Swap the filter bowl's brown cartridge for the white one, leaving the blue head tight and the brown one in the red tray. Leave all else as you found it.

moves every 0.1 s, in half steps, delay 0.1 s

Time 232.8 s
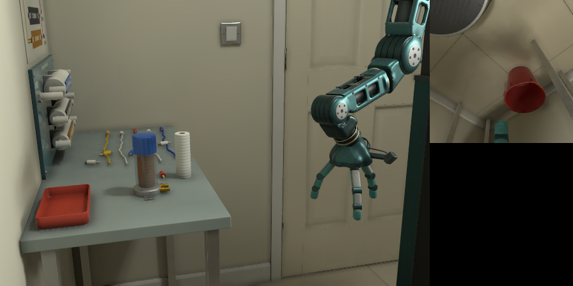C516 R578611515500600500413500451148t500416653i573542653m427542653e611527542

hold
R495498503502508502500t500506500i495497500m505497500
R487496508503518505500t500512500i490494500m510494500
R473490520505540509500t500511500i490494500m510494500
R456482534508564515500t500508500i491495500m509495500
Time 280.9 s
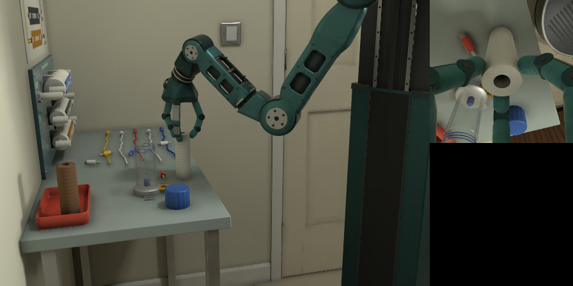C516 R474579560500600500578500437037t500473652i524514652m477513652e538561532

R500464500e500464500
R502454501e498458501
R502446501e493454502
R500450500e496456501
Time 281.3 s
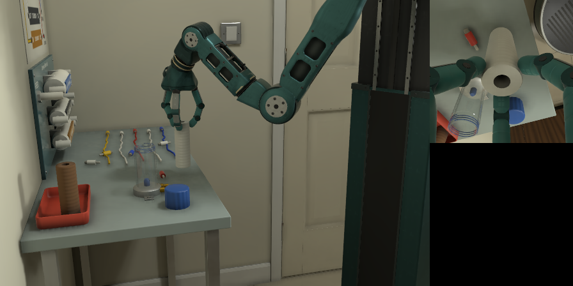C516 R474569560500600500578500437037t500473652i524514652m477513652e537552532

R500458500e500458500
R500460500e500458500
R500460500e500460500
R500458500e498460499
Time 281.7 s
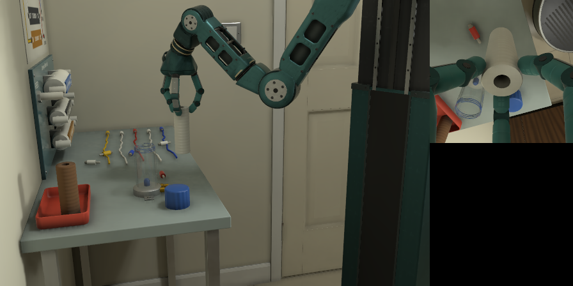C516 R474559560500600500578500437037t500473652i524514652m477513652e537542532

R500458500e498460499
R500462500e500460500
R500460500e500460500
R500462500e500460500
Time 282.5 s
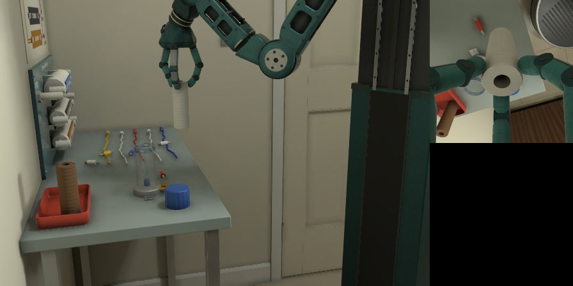C516 R474543560500600500578500437037t500473652i524514652m477513652e537527532

R500478500e507468498
R500490500i489492495
Ri489492495
Ri489492495
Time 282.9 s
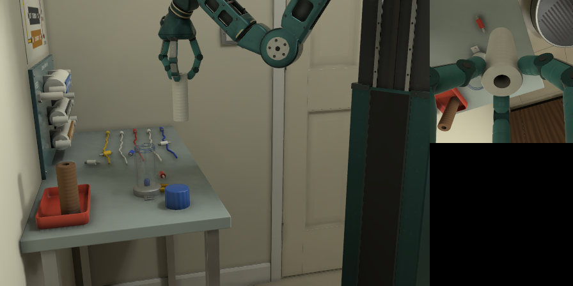C516 R474539560500600500578500437037t500473652i524514652m477513652e538521532

Ri489492495
Ri489492495
R501498498i489492495
R495498490i490492495
R484498476i490492495
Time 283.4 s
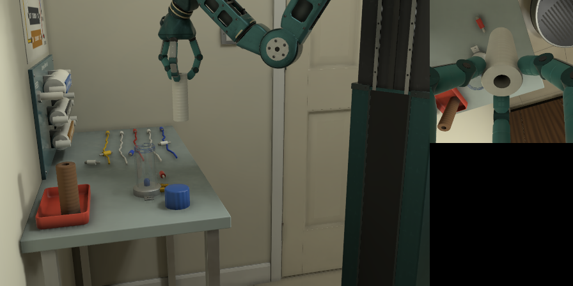C516 R474539560500600500578500437037t500473652i524514652m477513652e538521532

R468498455i490492495
R453498435500498500500i490492495
R442496422i490492495
R438498414500498500500i490492495
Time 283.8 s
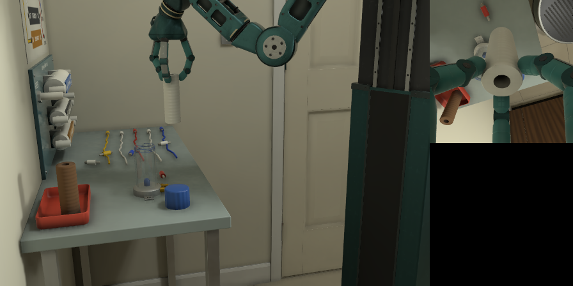C516 R468539551500600500578500438037t500473652i524514652m477513652e534519528

R443508420i490492495
R450518430i489491495m510494495
R470524455t500510496i487490494m512493494
R487526479499498502500t500511495i485489493m514492493
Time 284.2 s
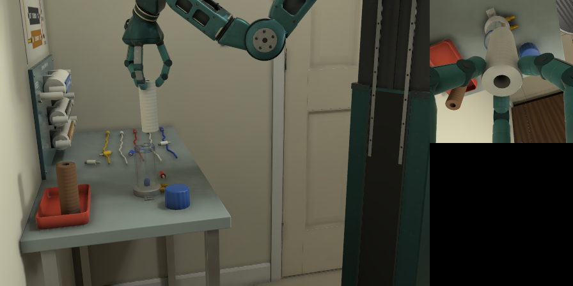C516 R454541533501600501579500439037t500473652i524514652m477513652e526514520

R497518497t500512495i484489492m514491493
Ri484488492
Ri484488492
Ri485488492
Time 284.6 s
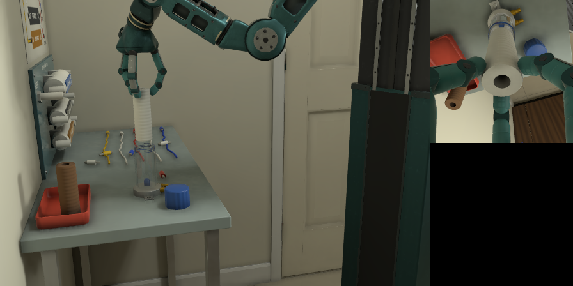C516 R453544531500600500579500439036t500474652i524514652m478513651e527515519

R501500498i485488492
R501506498i485488492
R500514500i485488493
R502520501i485488493
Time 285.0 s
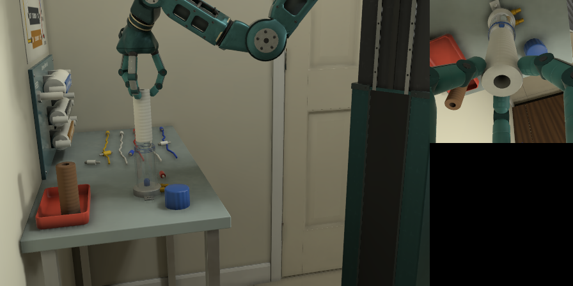C516 R453546531500600500579500439036t500474652i524514651m478513651e527515519

R502524501i485488493
R500536500i485488492
R500550500i485488492
R500562500i485488492
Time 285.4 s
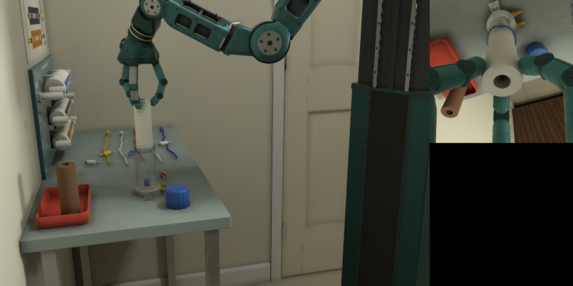C516 R453554531500600500579500439036t500474652i524514651m478513651e530517519

R500566500i485488493
R500560500i485488493
R500550500i485488492
R500536500i485488492
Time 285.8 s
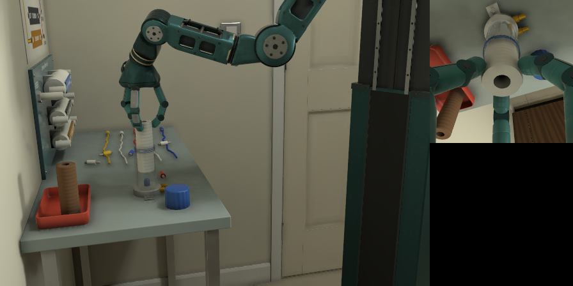C516 R453566531500600500579500439036t500474652i524514652m478513651e532518519

R502524501i485488492
R500518500i485488493
R500518500i485488493
R500518500i485488492
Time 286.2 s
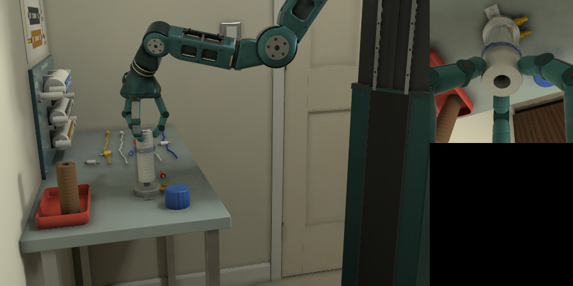C516 R453572531500600500579500439036t500474652i524514652m478513651e533519519

R500518500i485487492
R500510500i485487492
Ri485487492
Ri485487492
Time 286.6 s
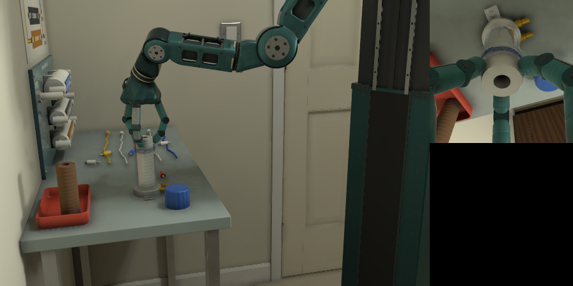C516 R453575531500600500579500439036t500474652i524514651m478513651e533519519

Ri485487492
Rt500509497i488490494m511493495
Rt500504499i495496498m504497498
R500500500500498500500t500499500i501500500m499500500
Rt500499500
R500498500500498500500t500498500i501501500m499501500
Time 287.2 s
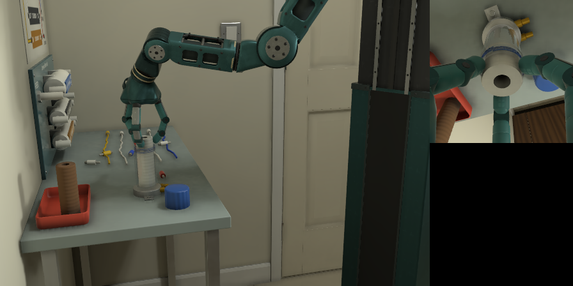C516 R453575531500600500580500440039t500472652i525515652m476514652e533519519

R500488500t500498500i502501500m498501500
R502474499t500495500i504502500m495503500
R508452494500498500500t500489500i509505500m490506500
R515436484t500485500i513508500m486508500
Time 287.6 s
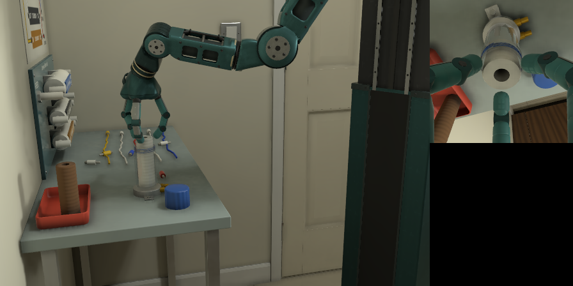C516 R453571531500600500580500441047t500468652i528516652m473516652e533519519

R536446463501494498500t500486500i512507500m487507500
R557468442501490498500
R569490431500490500500m496502500
R569506431500490500500m498501501
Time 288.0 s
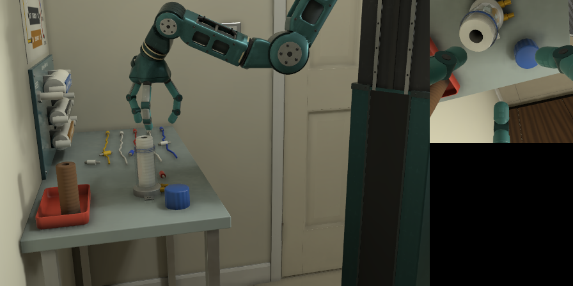C516 R464561520499600501584501446078t500452652i541524652m459524652e542524515

R559530443499492498500
R542552458499494498500
R524566476
R510572488500498500500
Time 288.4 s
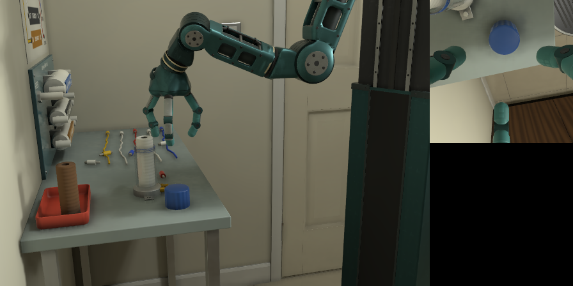C516 R474569511500600501586501450080t500452652i541524652m458524653e551527513

R503572497
R500568500
R500552500
R500536500
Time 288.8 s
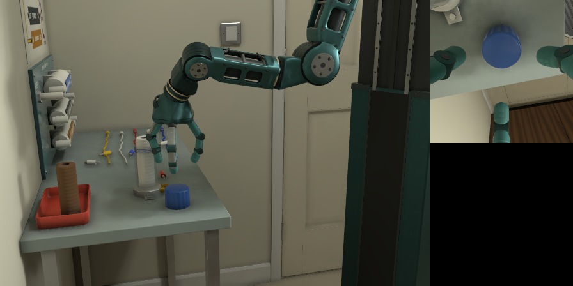C516 R474584510500600501587500450080t500452652i541524652m458524653e554528514

R500518500
hold
R500500500
hold
Rt500502501i498499501m502499500
R500510500t500505501i496498501m504497500
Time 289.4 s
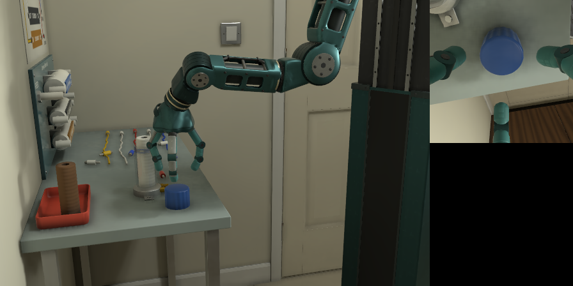C516 R474587510500600501587501450080t500452652i541524652m458524653e555528514

R500520500t500501500i499499500m502499500
R501534502t500506499i492496499m508495499
R499544502t500502500i498499500m502499500
R500548500t500508499i492496499m508496499
